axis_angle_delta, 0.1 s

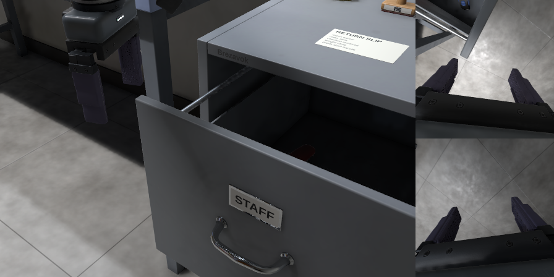R 390 18 364, 1 5 -100, 81 -58 -2, 94. L 260 383 344, 1 0 -100, 32 -95 0, 94. Camera 675 51 640, -50 64 -59, 80 60 -2

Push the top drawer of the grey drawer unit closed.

left gripper: 5.4
